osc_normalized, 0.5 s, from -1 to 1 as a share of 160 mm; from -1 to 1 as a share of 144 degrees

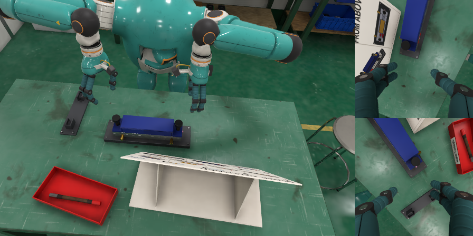R 463 -153 171, 17 4 -98, 84 -53 13, 68, tips 0 -43 145, 12 42 146, -12 42 146. L 463 153 170, 17 -3 -98, -97 -20 -17, 69, tips 0 44 145, 12 -42 146, -12 -42 146. Base. Camera 971 96 757, -59 1 -81, -6 100 6

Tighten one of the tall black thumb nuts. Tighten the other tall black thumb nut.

[-0.241, -0.223, 0.186, 0.012, -0.054, 0.000, -0.11, 0.000, 0.000, 0.000, 0.000, 0.000, 0.000, 0.000, 0.000, 0.000, -0.245, 0.222, 0.185, -0.011, -0.051, 0.000, -0.11, 0.000, 0.000, 0.000, 0.000, 0.000, 0.000, 0.000, 0.000, 0.000, 0.000, 0.000, 0.000]
